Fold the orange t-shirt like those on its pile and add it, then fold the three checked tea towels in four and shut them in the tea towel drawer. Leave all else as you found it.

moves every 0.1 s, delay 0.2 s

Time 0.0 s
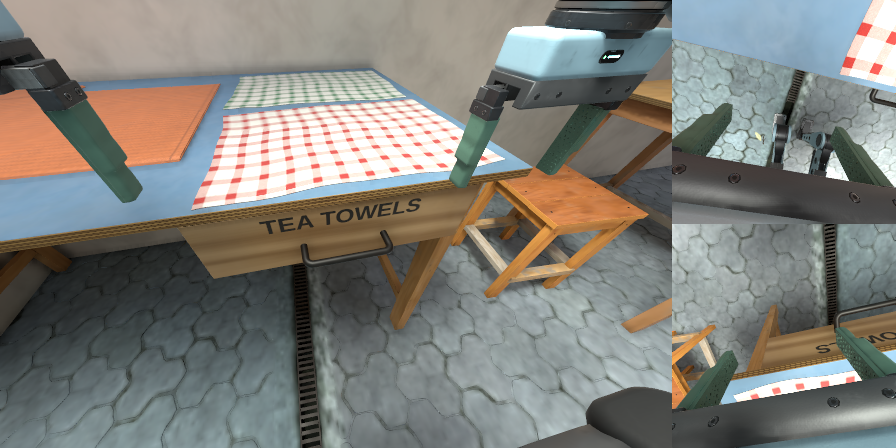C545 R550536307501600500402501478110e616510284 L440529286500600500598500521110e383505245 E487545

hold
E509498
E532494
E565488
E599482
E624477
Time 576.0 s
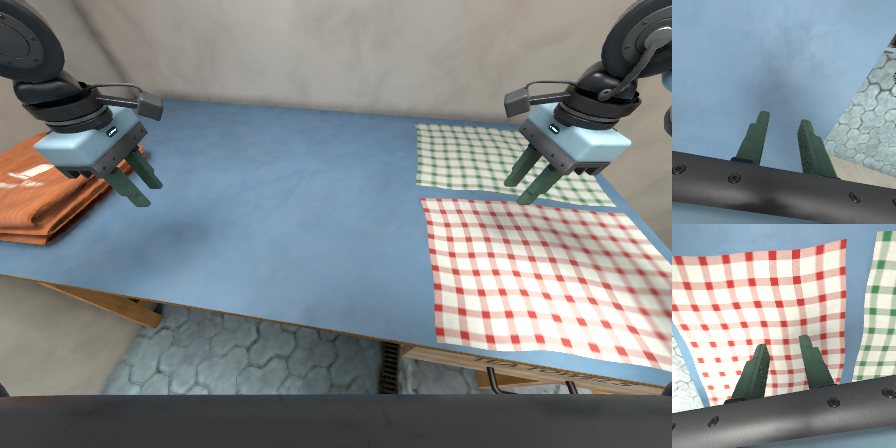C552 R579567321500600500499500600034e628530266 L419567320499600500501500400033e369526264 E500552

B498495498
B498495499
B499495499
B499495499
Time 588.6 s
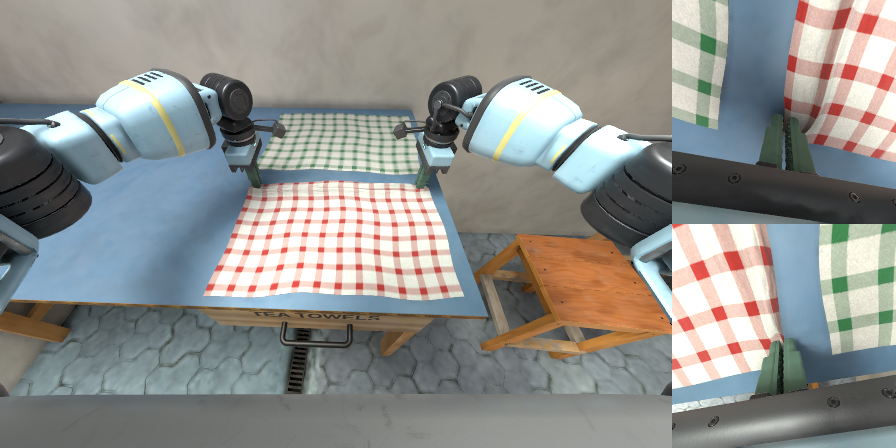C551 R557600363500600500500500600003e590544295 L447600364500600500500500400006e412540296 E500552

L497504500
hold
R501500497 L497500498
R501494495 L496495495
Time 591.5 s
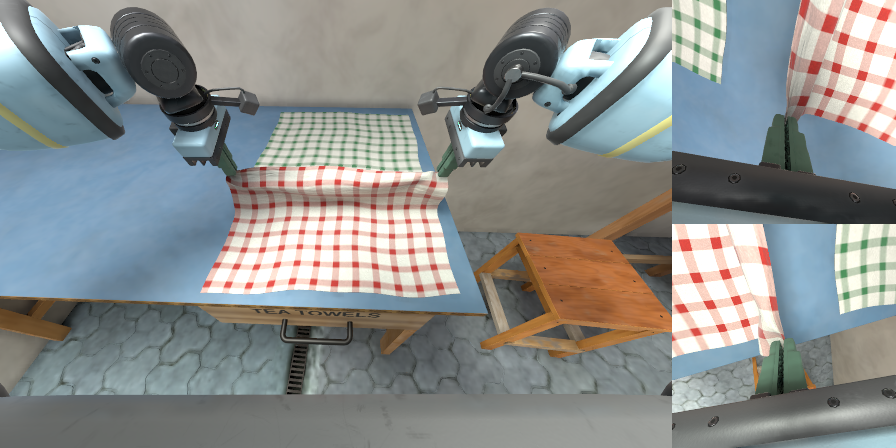C552 R556573343500597523500477597003e614533281 L445573344500597523500523403002e387526282 E500552

B493500500
hold
hold
B500500500
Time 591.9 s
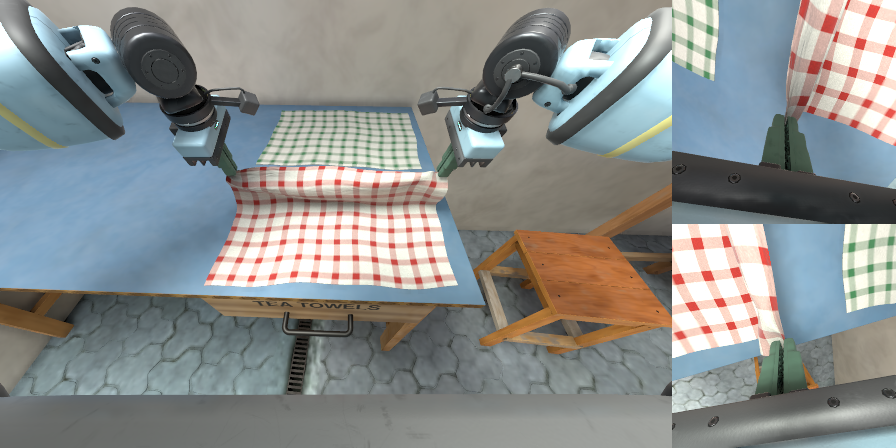C552 R556573343500597524500476597003e614533281 L445573344500597523500523403002e387526282 E500552

hold
B499501500
B498501500
hold
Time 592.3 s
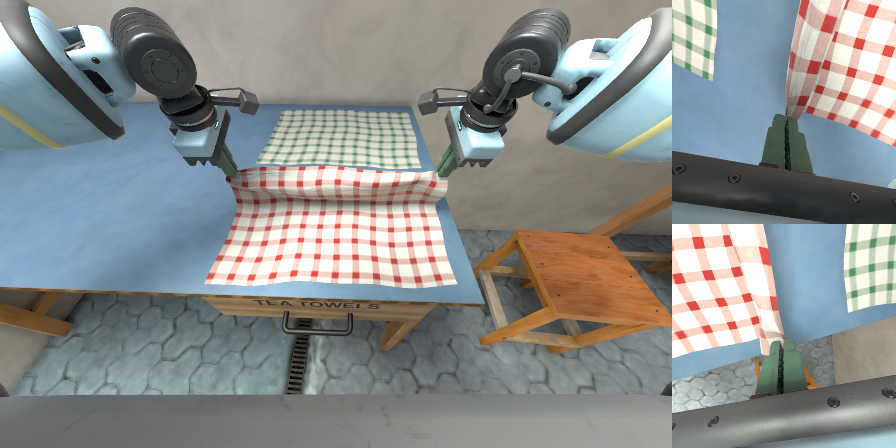C552 R556574343500597523500477597003e614533281 L445574344500597523500523403002e387526282 E500552

B498500500
B497500500
B497500500
B497500500
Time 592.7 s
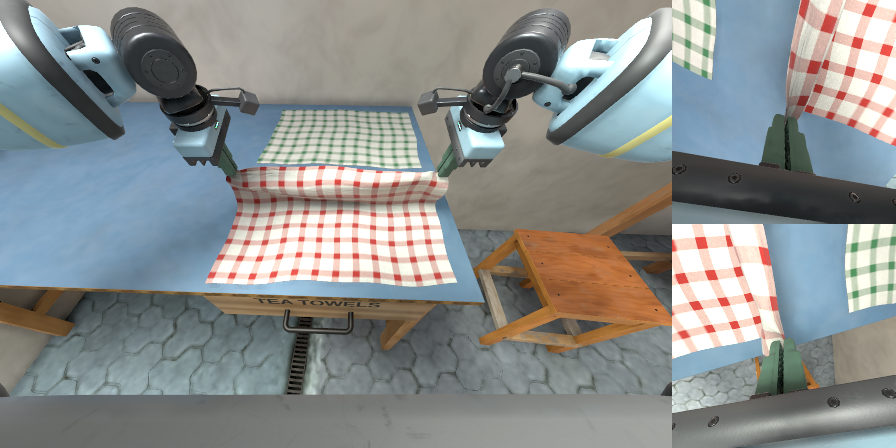C552 R556573343500597523500477597003e614533281 L445573344500597523500523403002e387526282 E500552

B497500500
B496500500
B496500500
B496500500
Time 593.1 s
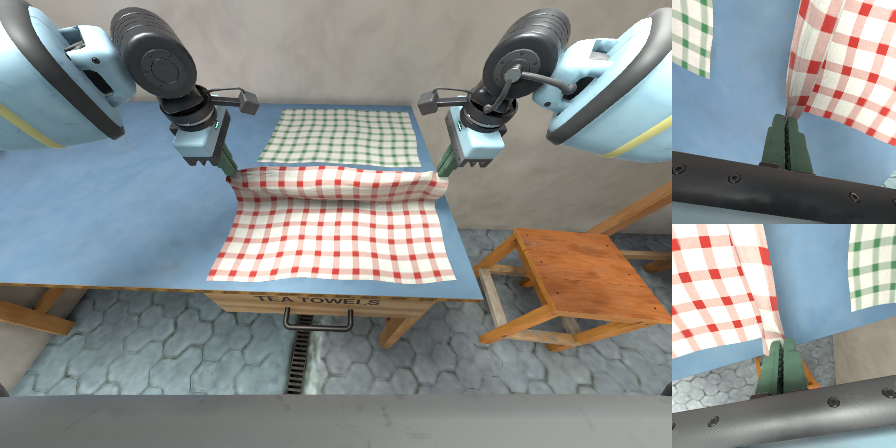C552 R556573343500597523500477597003e614533281 L445573344500597523500523403002e387526282 E500552

B496501500
B495501500
B495500500
B495500500
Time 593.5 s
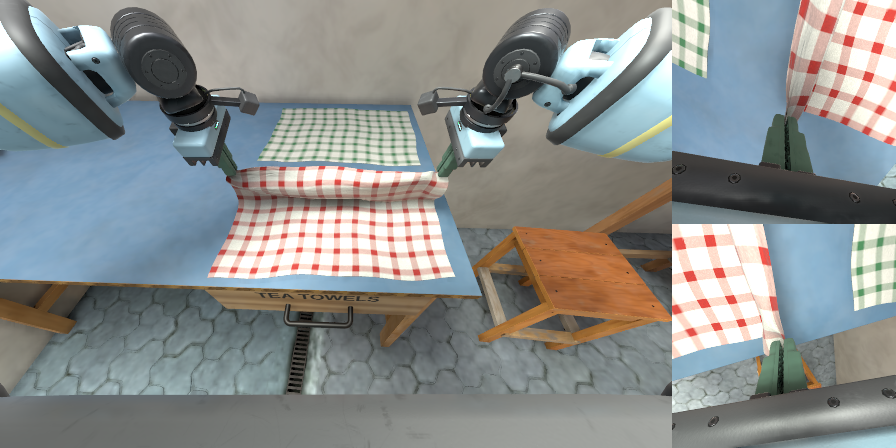C552 R556573343500597523500477597003e614533281 L445573344500597523500523403002e387526282 E500552

B495500500
B495501500
B495501500
B494500500
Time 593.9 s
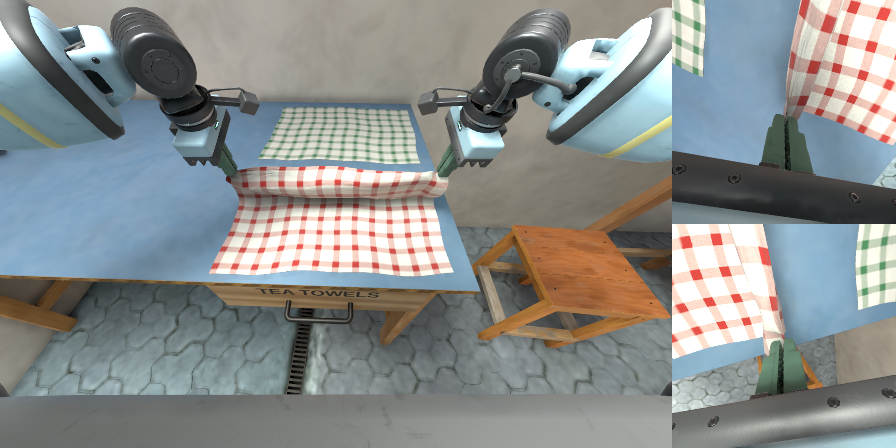C552 R556573343500597523500477597003e614533281 L445573344500597523500523403002e387526282 E500552

B494500500
B494500500
B495501500
B495501500
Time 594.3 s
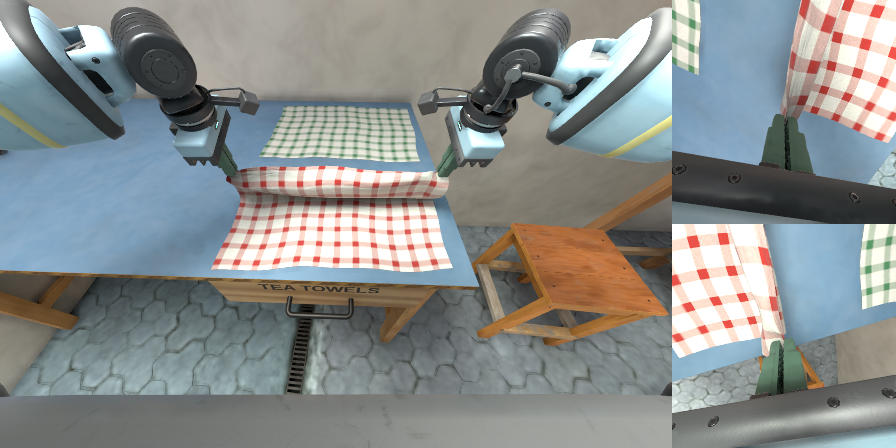C552 R556573343500597524500476597003e614533281 L445573344500597523500523403002e387526282 E500552

B495501500
B494500500
B494500500
B495500500
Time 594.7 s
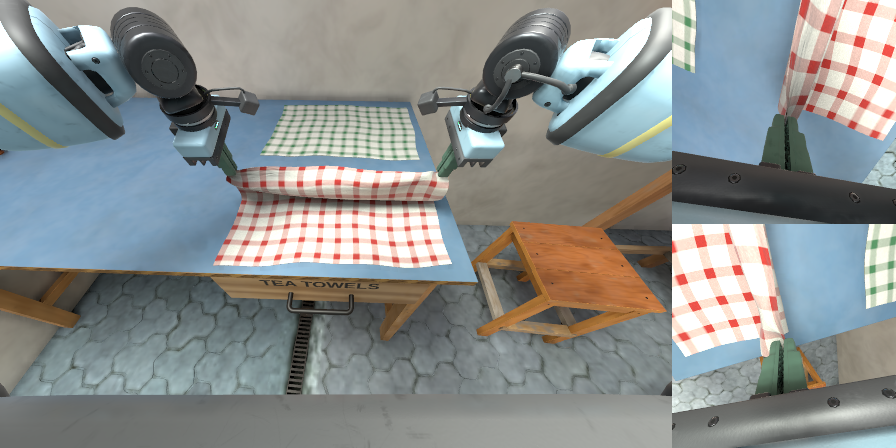C552 R556573343500597523500477597003e614533281 L445573344500597523500523403002e387526282 E500552

B495500500
B495500500
B496501500
B496501500
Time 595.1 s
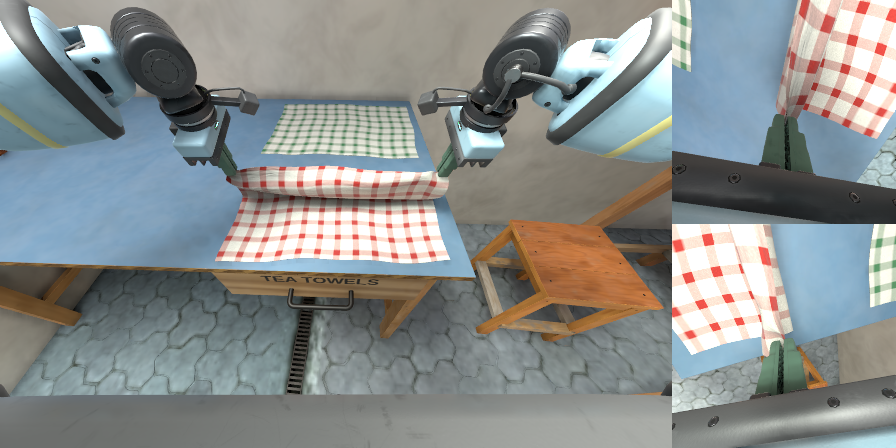C552 R556573343500597524500476597003e614533281 L445573344500597523500523403002e387526282 E500552

B496500500
B496500500
B496500500
B497500500
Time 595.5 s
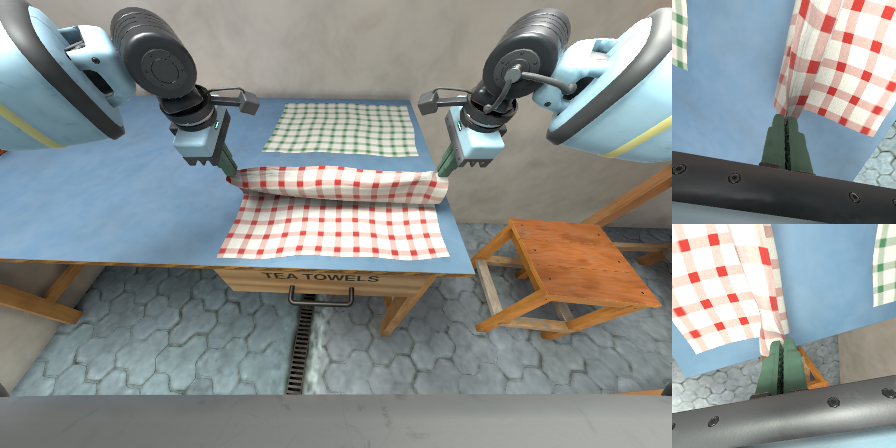C552 R556573343500597523500477597003e614533281 L445574344500597523500523403002e387526282 E500552

B497500500
B497501500
hold
B498500500
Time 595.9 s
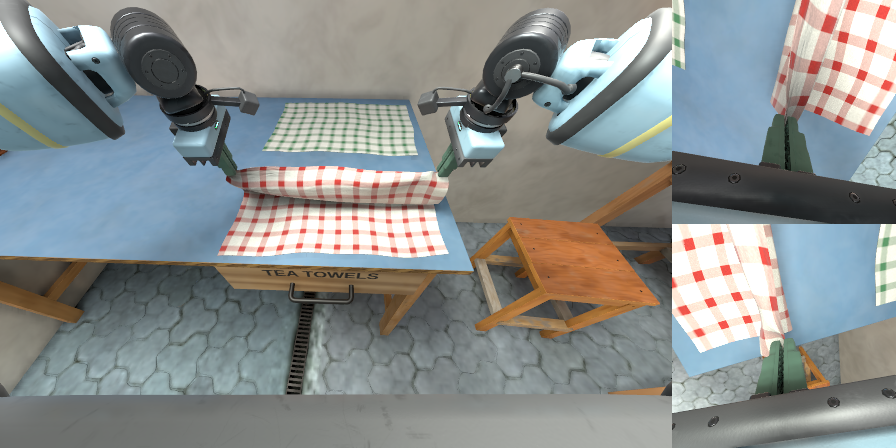C552 R556573343500597524500476597003e614533281 L445573344500597523500523403002e387526282 E500552

hold
B499500500
hold
B499500500
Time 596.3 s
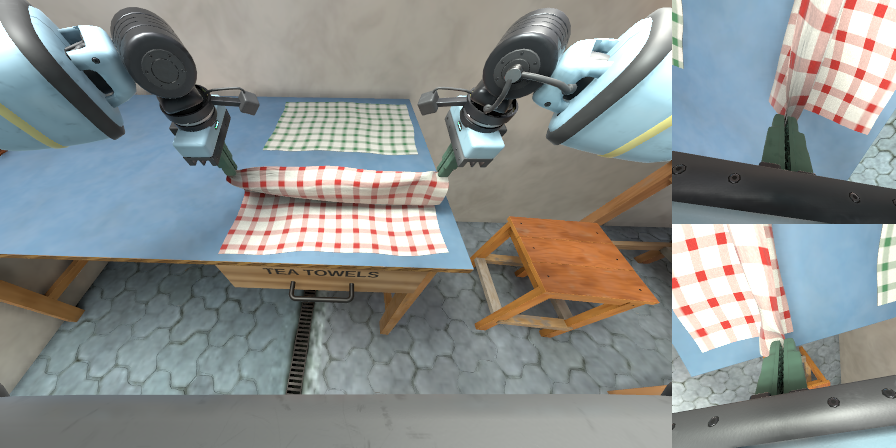C552 R556573343500597523500477597003e614533281 L445573344500597523500523403002e387526282 E500552

B497500500
B491501500
B483501500
B482501500
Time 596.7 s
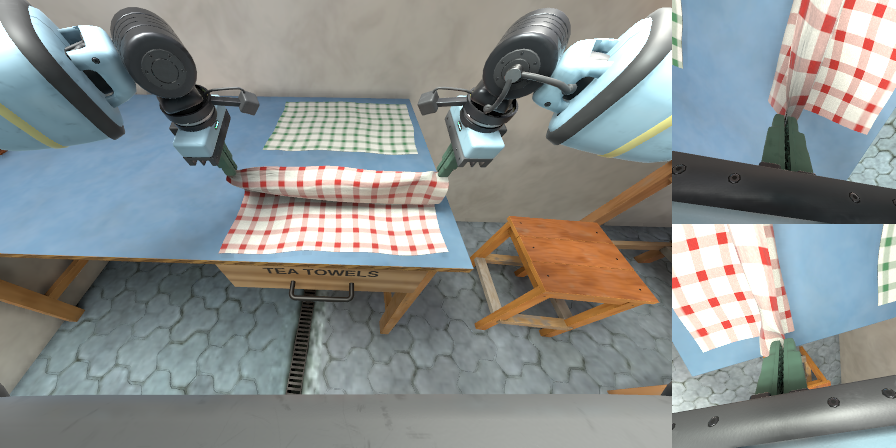C552 R556574343500597523500477597003e614532281 L445574344500597523500523403002e387526282 E500552

B489501500
hold
hold
hold
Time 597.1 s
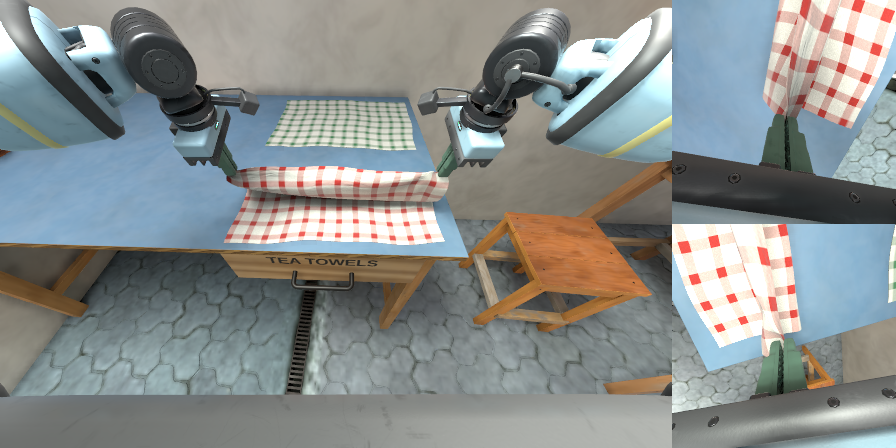C551 R556573343500597524500476597003e614533283 L445573345500597524500524403002e387526283 E500552

hold
hold
hold
L500500501500500500500
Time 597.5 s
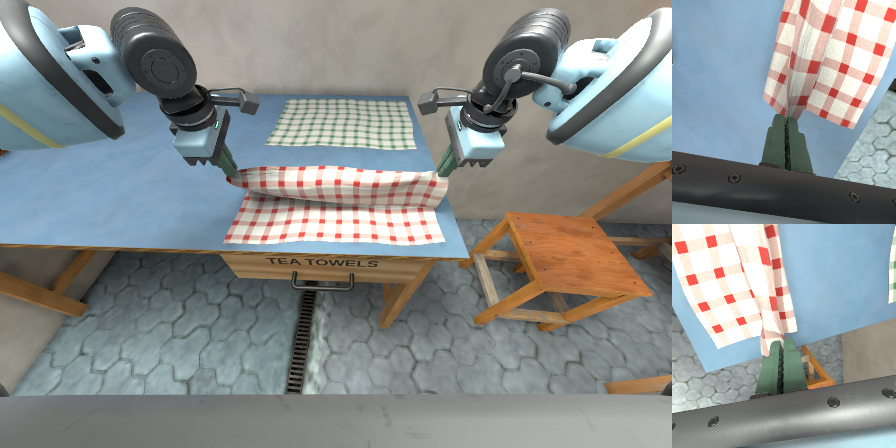C552 R556573343500597524500476597003e614533281 L445573344500597524500524403002e387526282 E500552

R500500500 L500500500
hold
hold
hold
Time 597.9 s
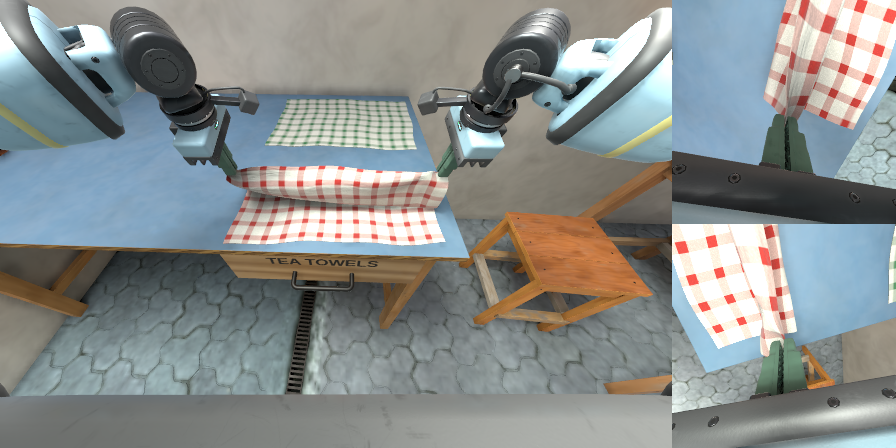C552 R556573343500597523500477597003e614533281 L445573344500597524500524403002e387526282 E500552

hold
hold
R500502495503500500500 L499503495503500500500
R500506489507500500500 L499506490507500500500
R500510484510500500500 L499510485510500500500
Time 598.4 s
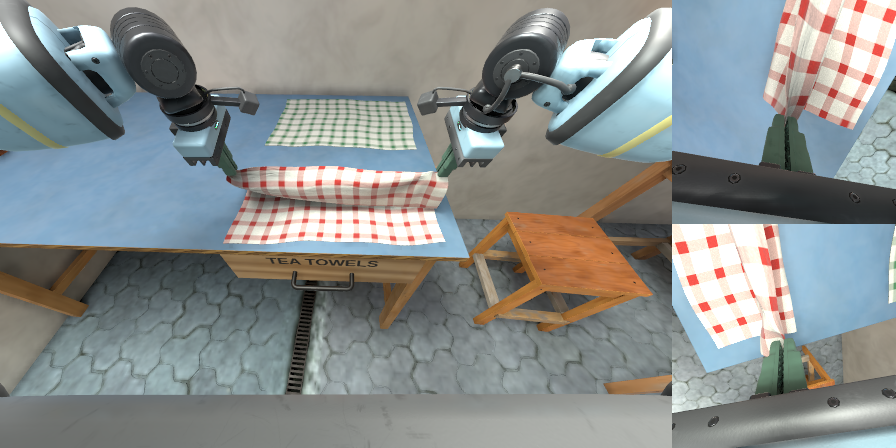C552 R556573343500597524500476597003e614533281 L445573344500597524500524403002e387526282 E500552

R499512482512500499500 L499512483512500500500
R499515482513501499500 L498516482513500500500
R499517482513501500500 L498518483513500500500
R499519483513500500500 L499519484513500500500
